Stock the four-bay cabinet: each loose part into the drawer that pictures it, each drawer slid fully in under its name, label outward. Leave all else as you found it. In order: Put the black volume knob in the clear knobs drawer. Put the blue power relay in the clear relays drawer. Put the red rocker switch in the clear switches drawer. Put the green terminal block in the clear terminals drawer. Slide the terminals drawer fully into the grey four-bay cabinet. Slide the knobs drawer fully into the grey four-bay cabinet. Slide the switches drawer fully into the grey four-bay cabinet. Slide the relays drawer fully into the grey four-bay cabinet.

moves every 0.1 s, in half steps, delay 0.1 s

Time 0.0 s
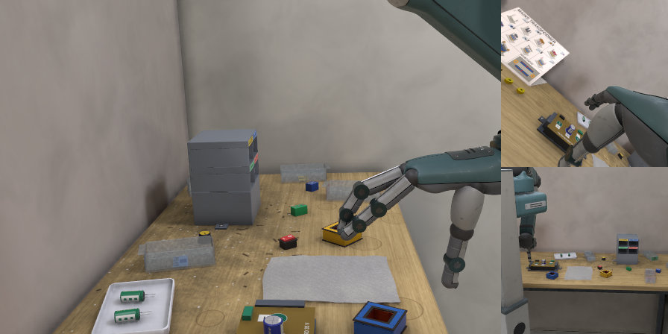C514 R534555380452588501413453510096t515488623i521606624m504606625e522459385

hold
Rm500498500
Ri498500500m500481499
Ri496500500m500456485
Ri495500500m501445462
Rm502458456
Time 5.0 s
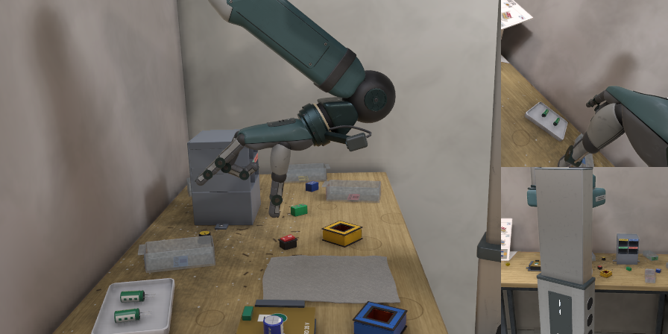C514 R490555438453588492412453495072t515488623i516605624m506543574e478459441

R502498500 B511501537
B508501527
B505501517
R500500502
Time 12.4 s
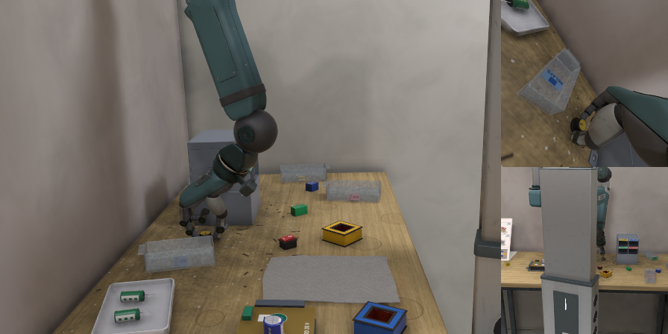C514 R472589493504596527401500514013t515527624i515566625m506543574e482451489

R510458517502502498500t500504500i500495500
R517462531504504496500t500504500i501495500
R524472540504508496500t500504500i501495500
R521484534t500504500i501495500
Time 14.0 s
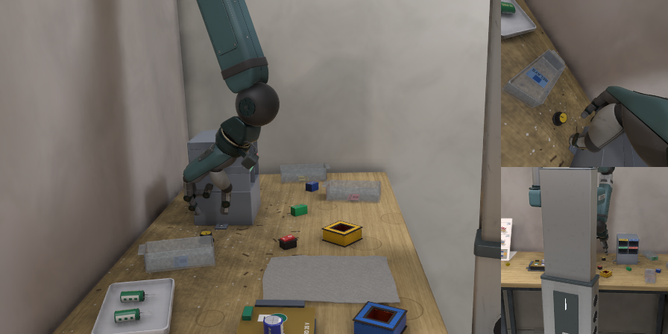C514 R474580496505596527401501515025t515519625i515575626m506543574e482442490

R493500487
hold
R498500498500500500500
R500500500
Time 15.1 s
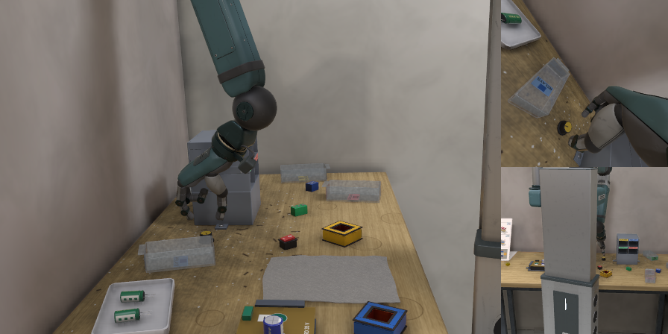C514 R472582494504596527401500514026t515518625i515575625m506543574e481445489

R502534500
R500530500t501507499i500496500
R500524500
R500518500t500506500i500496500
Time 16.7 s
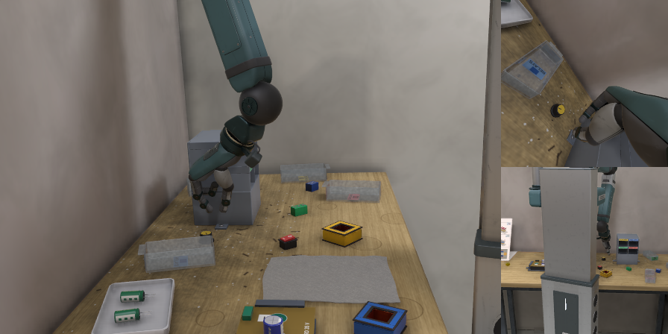C514 R478579502508595529402503519002t515534624i516559625m506543574e485441496

Rt500504500i500495500
Rt500504500i500495500
R500500500t500494500i500502500
R495500492t500481500i499521500
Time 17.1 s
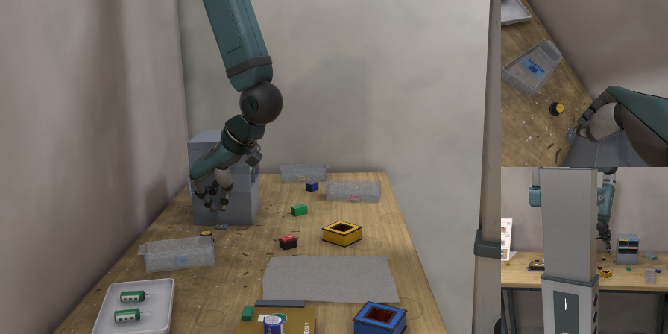C514 R478580502508595529402503519000t515539624i516554626m506543574e485441497

R490500483498498502500t500480500i499522500
R483500471498496502500t500486500
R480500462496494504500
R481498466496494504500
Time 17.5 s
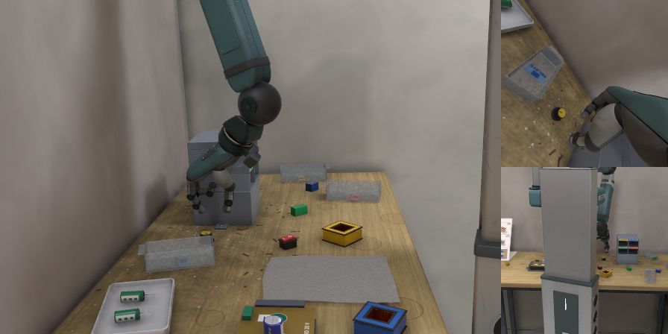C514 R475580498506596528401501517024t515520624i515575626m506543574e483442492

R486498475498496502500
hold
R498500496
hold
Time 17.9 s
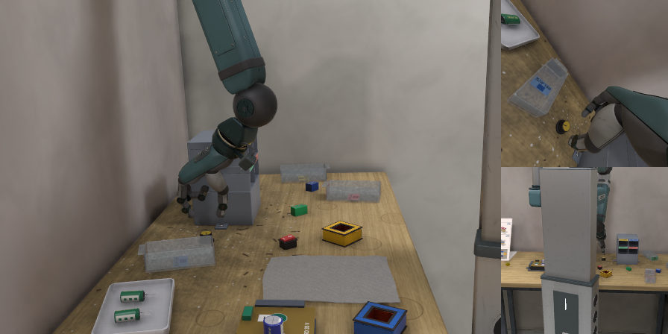C514 R473579494504596527401500514026t515518624i515576626m506543574e481442489

hold
R500508498
R500518500
R500526500
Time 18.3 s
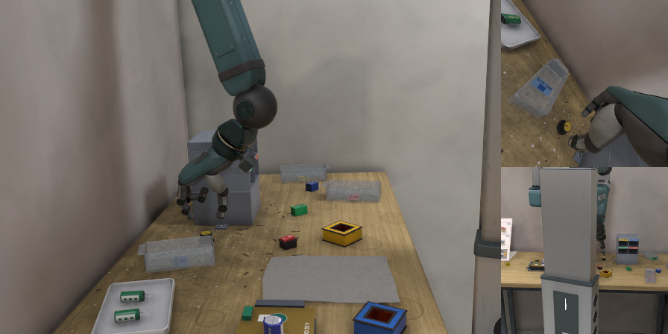C514 R473581493504596526401500514026t515518624i515576626m506543574e481444489

R498532500
R500534500
R500530500t500505500i500495500
R500524500i500494499m500500499
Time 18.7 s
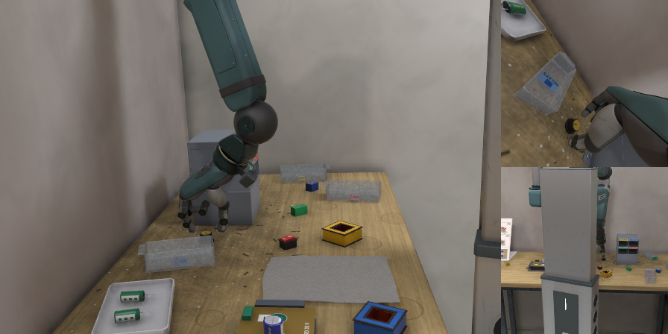C514 R473588494504596526401500514025t515519625i515575626m506543574e482450489

R500520498i500496500m500501500
Rt500504499i500496499m500500499
Rt500501500i500499500m500500501
R500500500
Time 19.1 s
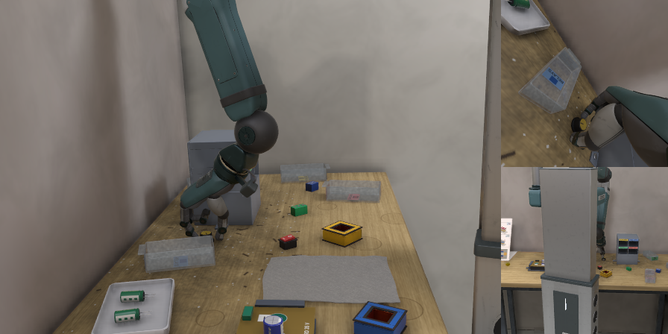C514 R473591493504596526401500514017t515524624i515570625m506543574e482453488

Rt500503500i500496500
Rt500504500
Rt500505500i500495500
Rt500504500i500496500
Rt500504500i500496500
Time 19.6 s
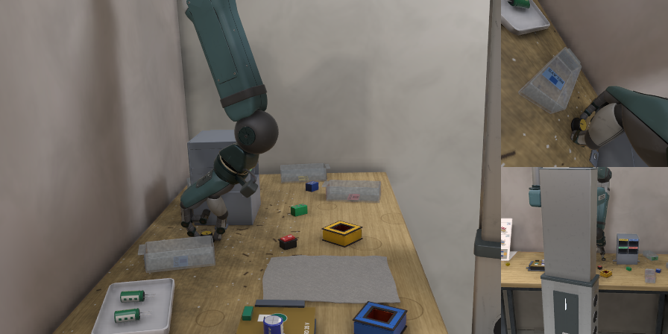C514 R473591493504596526401500514011t515528624i516565625m506543575e482453488

Rt500500499i500499500
Rt500504499i500496499m500500499
Rt501508498i501492498m500500497
Rt501510498i501490497
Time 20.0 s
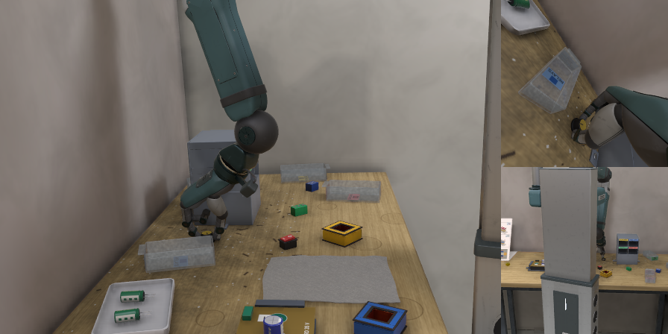C514 R473591493504596526401500514009t515529624i515564625m506544573e482453488

Rm500500497
Rt500510497i501490497m500500497
Rm500500497
Rm500500497
Rm500500497
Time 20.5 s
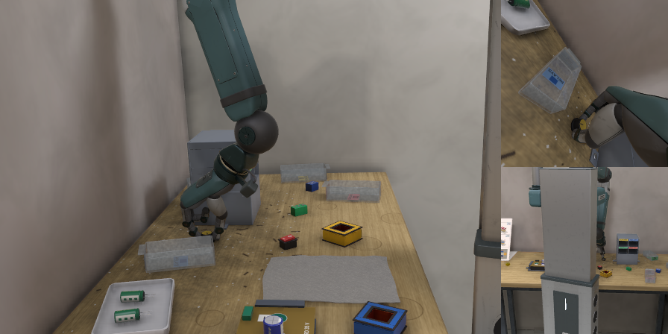C514 R473591493504596526401500514009t515530624i515563625m507544569e482453488

hold
R500494500t501510498m500500497
R500484500
R502472504m500500497
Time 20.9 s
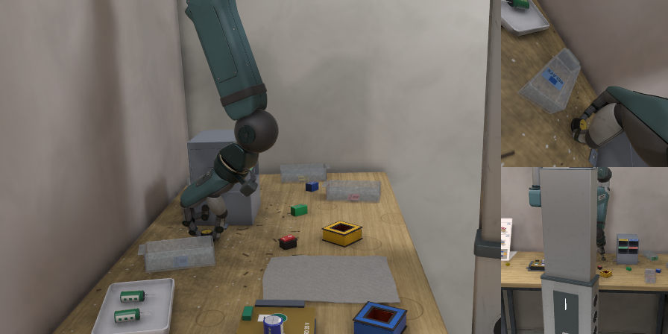C514 R473589494504596526401500514009t515530624i515563625m507544566e482451489

R507462511
R512460523504504498500
R519466536504506496500m500501499
R522478538504506496500
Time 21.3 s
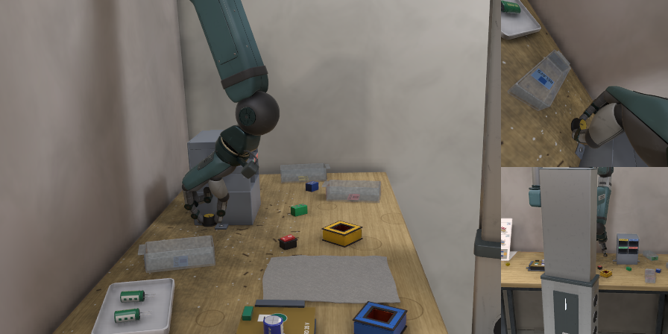C514 R475581498506596528401501517009t515530624i515563625m507544564e483444493

R519488530502506498500
R510492519502504498500
hold
R502500502
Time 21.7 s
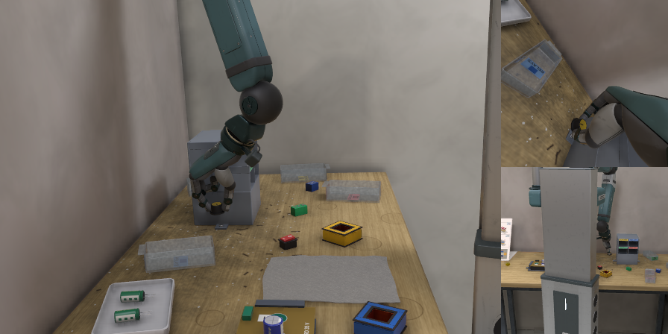C514 R478579502508595529402503519009t515530624i515563625m507545563e485441496

hold
hold
R510496495
R521490488
R540482480500502500500
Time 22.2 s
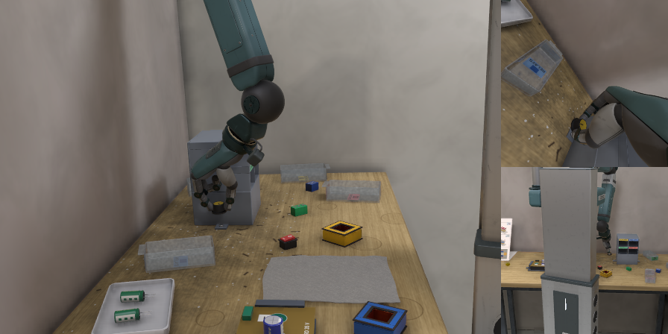C514 R480578501508595529402503519009t515530624i515563625m507545563e486441497

R558474477500504500500
R577468483502506498500
R588468494504510496500
R590470514503516494500
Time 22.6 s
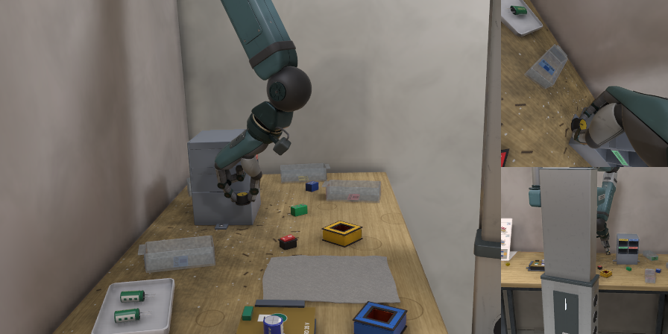C514 R496572497511595530403504524009t515530624i515563625m507545563e489440501

R588476536503522492500
R579484557503524490500
R571492574505524490500
R562496585505522488500
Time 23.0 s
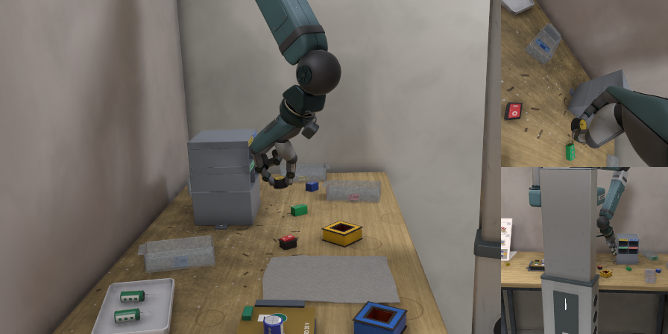C514 R513568508522593529409509540009t515530624i515563625m507545563e504437516

R556498589503520488500
R552500592501516488500
R549502594501514488500
R543504597501510488500
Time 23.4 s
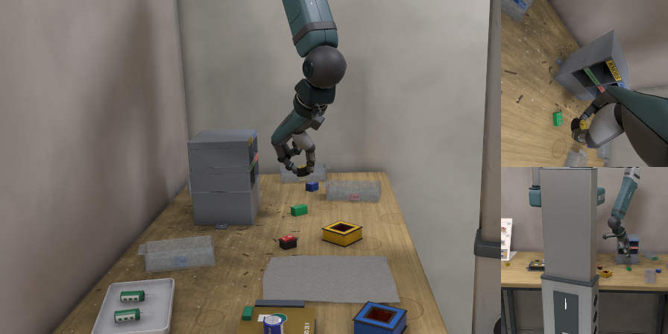C514 R524568528534590527416516551009t515530624i515563625m507545563e521430527

R537506597501506488500
R531508600501504490500
R527510600499502490500
R519512601499498490500
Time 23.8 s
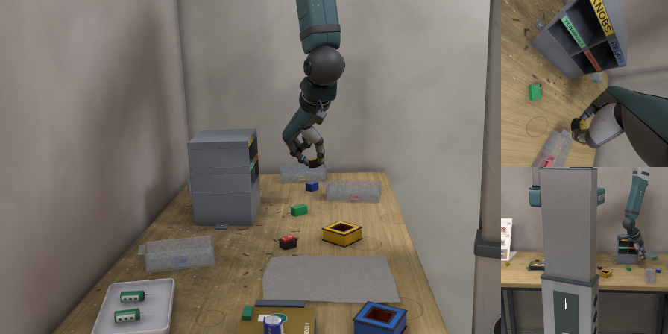C514 R531570549542587525419523554009t515530624i515563625m507545563e532428531

R513512599499496490500
R507516598499494490500
R501518600499492492500
R497518601499492492500
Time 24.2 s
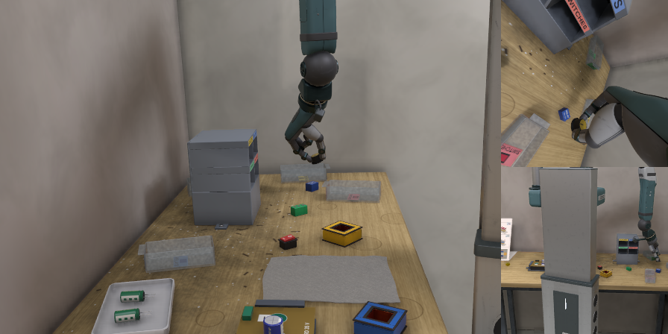C514 R533574571546585526418529550009t515530624i515563625m507545563e537432532

R495518597499492492500
R494516587499492494500
R493512575499492494500
R495508553500494496500
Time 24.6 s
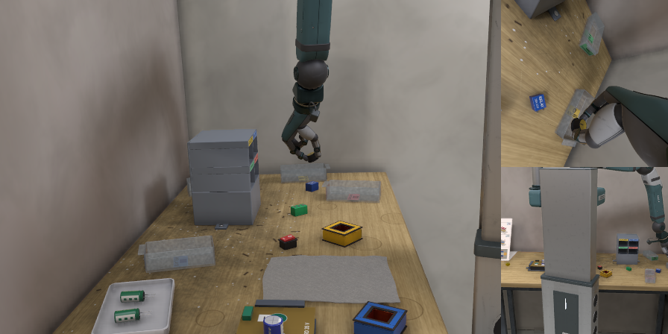C514 R533577590549582528417534545009t515530624i515563625m507545563e539441533

R497506530
R497504514
R498500504
hold
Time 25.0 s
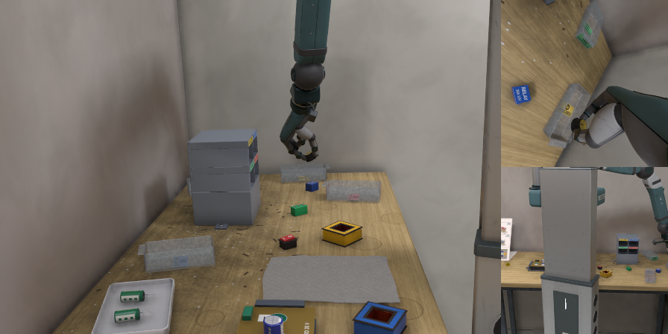C514 R533578595550582528417535544009t515530624i515563625m507545563e539444533

hold
R500512500500498500500
R500524500
R500536498
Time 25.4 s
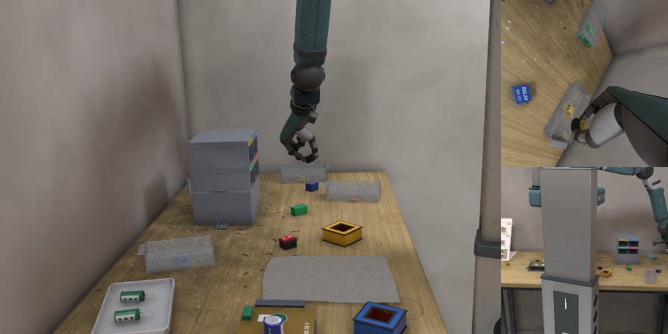C514 R533581595550582529417535543009t515530624i515563625m507545563e539446533

R498540498
R498536498
R498528498500500500500t501508498i501493498
R500516498t500503499i500498499
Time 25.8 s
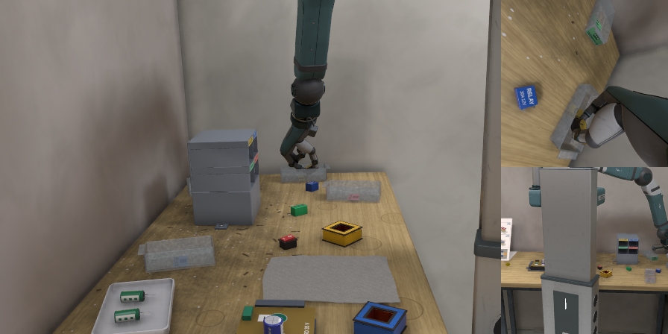C514 R532588594550582529417535543009t515530624i515563625m507545563e539454531

Rt500499500i500501500
Rt500497500i500503500
Rt500497500i500503500
hold
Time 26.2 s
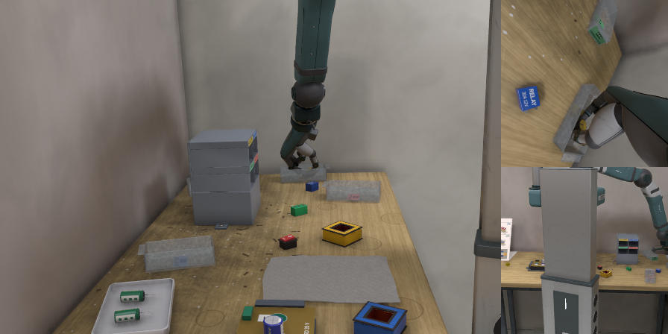C514 R532589594550582529417535543013t515527624i515566625m507545563e539455531

hold
Rt500499500i500502500
hold
hold
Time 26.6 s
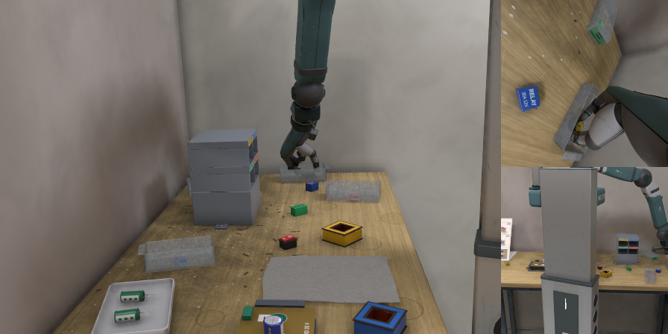C514 R532589594550582529417535543015t514526624i515567625m507545563e539455531

Ri500502501
hold
hold
R500490500
R500476500
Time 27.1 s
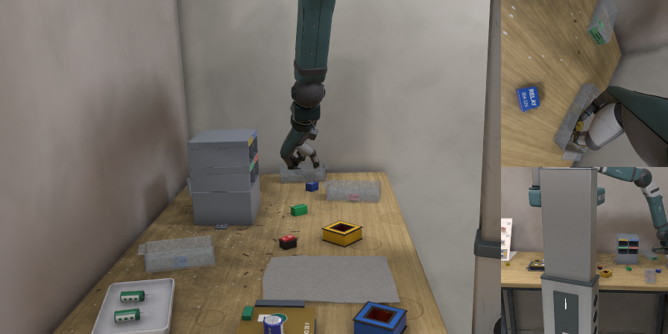C514 R532588594550582529417535543015t514526624i515568626m507545563e539454532

R500462498m500499503
R499456490500504502500t501497500i500502500m500499507
R499456472503514508500m500498507
R500464450503522514500m500500506
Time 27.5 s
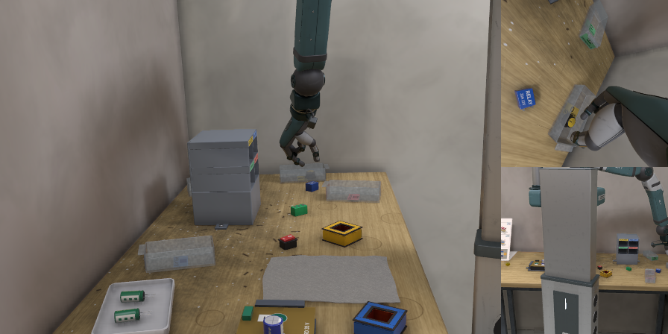C514 R532579591548583527418532547018t515524624i515570626m507543569e539443533

R500478436504528520500m500500502
R500492428504530522500m500500502
R500504430504528522500m499500502
R500512438502524520500
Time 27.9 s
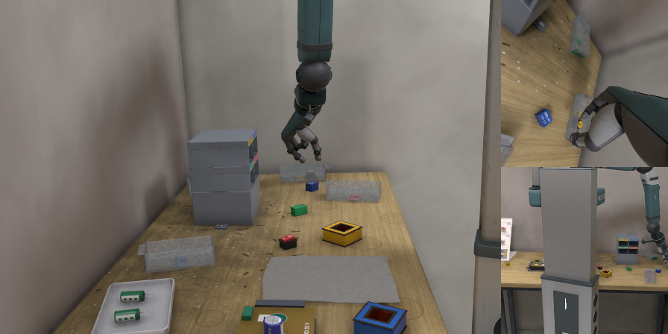C514 R531577576540589521426518565019t515523624i515570626m507543572e538437533

R500514452501518514500m500500502
R499510470501512510500m500501502
R501506486
hold
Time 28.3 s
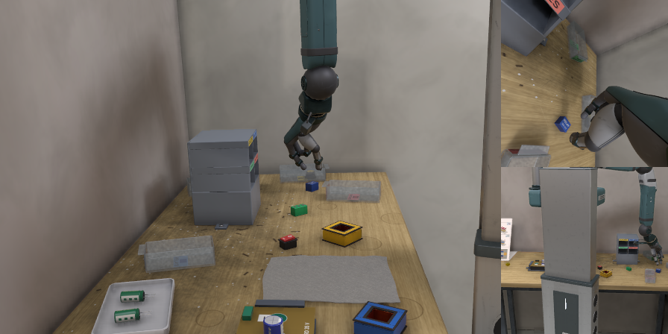C514 R531579569535592518431512572019t515523624i515571626m506544574e537438532

hold
hold
R500508500
R500516500
R500526500
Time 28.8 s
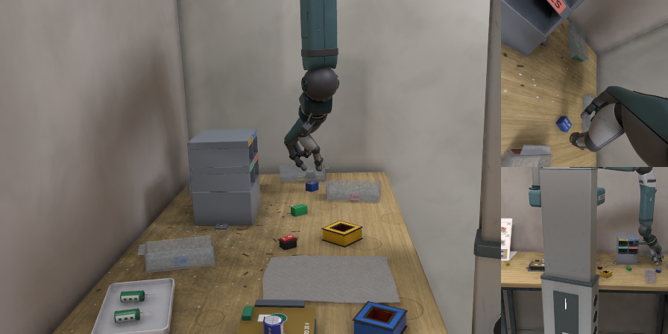C514 R531580569535592518431512572019t515523624i515571626m506544575e537440532

R502532500
R500532500
R500530500t500504500i500496500
R500526498i500495499m500500499
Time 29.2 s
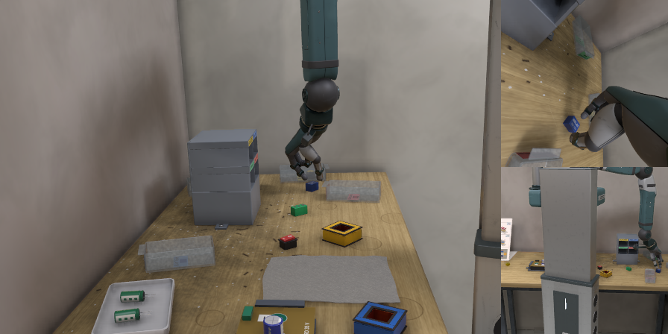C514 R531587569535592518431512572019t515523624i515570626m506544575e537447532

R500518500m500499500
R500510500t500502500i500496499m500500499
Rt500499500i500501500m500500501
Rt500503500i500498500m500500499
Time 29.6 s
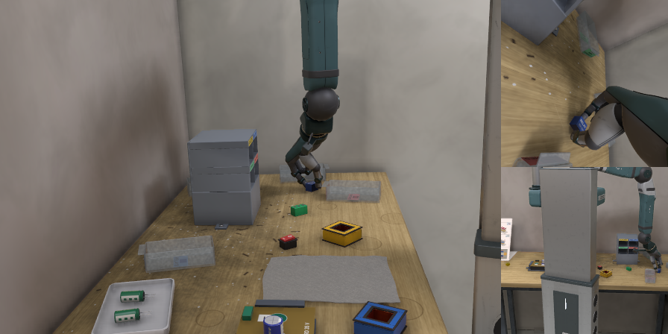C514 R531590569535592518431512572012t515527624i515565625m506543574e537449532

Rt500504500m500500501
Ri500497500
Rt500504500i500497500
Rt500504500
Rt500501500i500499500
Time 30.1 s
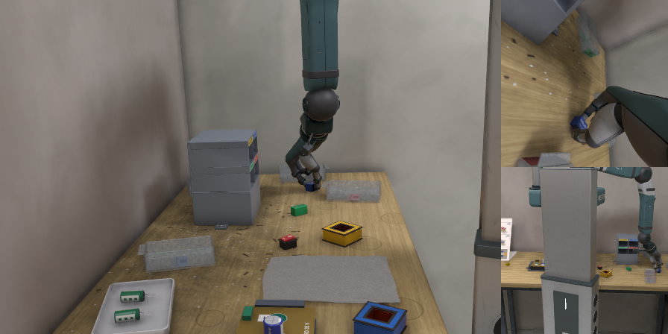C514 R531590569535592518431512572008t516531625i515564625m506543575e537449532

Rt500504499i500496499m500500498
Rt500508497i501492497m500500497
Rt500509497i501491497m500500497
R500498500t501510497i502490497m500500497
R500490500i501491498m500500497
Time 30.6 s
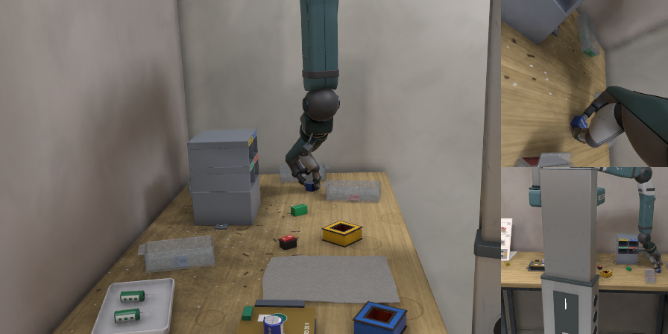C514 R531590569535592518431512572006t515532624i515563625m506544572e537449532

R498480498m500500497
R495466494m500500497
R491458485500498500500
R481462472500494500500m500500497
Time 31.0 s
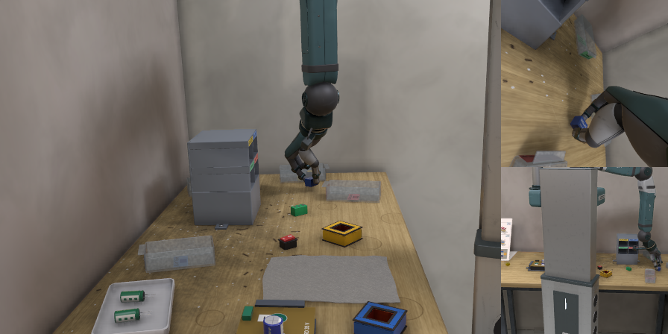C514 R530585568535592518431512571006t515532624i515563625m506544568e536443532

R475472462498492500500
R477482466498494500500m500500497
R484490479
R493496491500498500500
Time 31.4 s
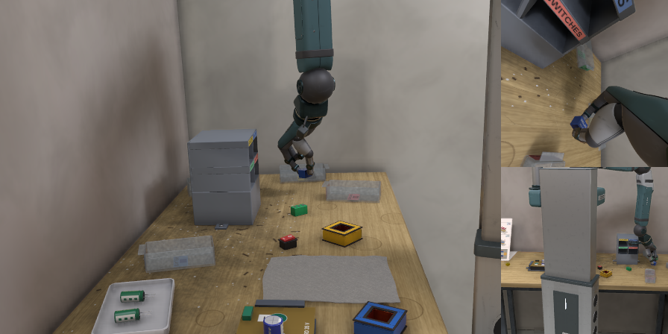C514 R526579561534592519428512568006t515532624i515563625m507544565e532438531

Rt501509498m500501498
hold
hold
R499496490
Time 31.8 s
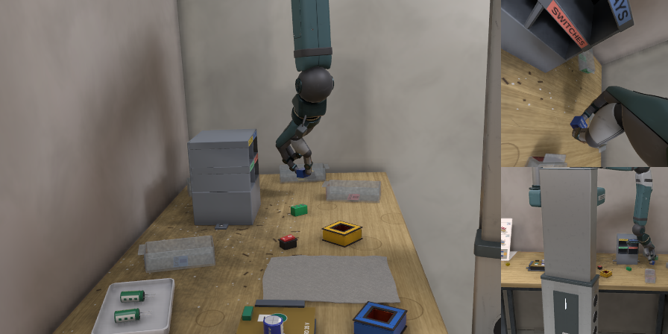C514 R525579560534592519427512567006t515532624i515563625m507545563e532438531

R500492476
R502484454500498502500
R500478432500496500500
R496476416498494500500
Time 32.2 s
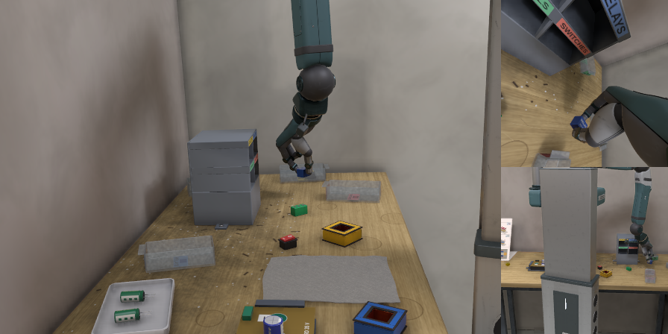C514 R525577553533592520426512567006t515532624i515563625m507545563e530434530

R494476406498492502500
R485476401498488502500
R479478401498484500500
R473484404498480500500
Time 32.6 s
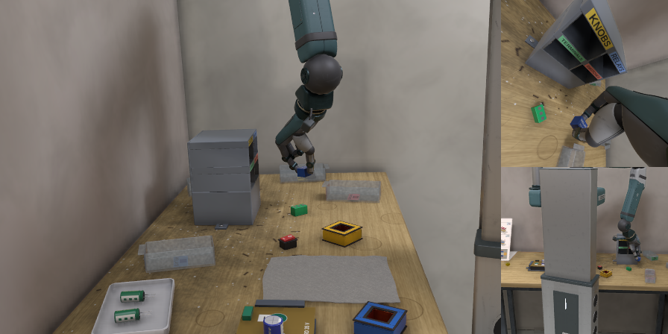C514 R523571532530593521421512561006t515532624i515563625m507545563e521432527

R467488405498478502500
R459490403498474502500
R453492406496470502500
R448496408496468500500
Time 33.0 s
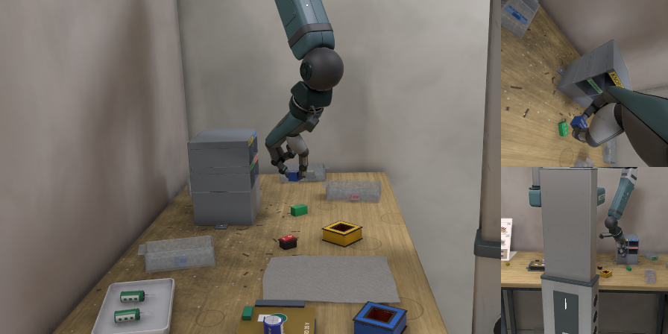C514 R515568512525593525412512545006t515532624i515563625m507545563e506434518

R444500413496466502500
R442502417498464502500
R441502419498464502500
R437506421496464500500
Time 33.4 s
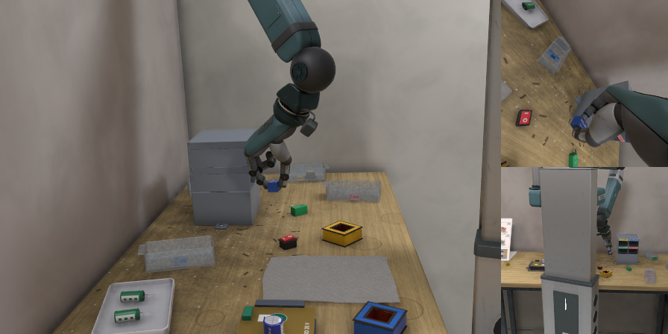C514 R503568494517594529403511521006t515532624i515563625m507545563e488436500

R431510426496464500500
R423512431496468500500
R418516437496470500500
R413522446498474500500
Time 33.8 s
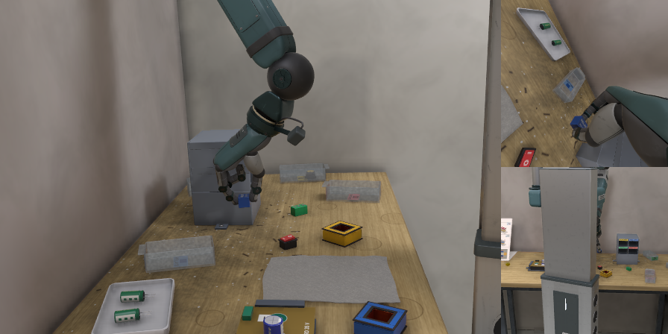C514 R488571479510595531401512495006t515532624i515563625m507545563e477435480

R412524456498480502500
R417524467496486500500
R428522476496492500500
R446516485498494500500
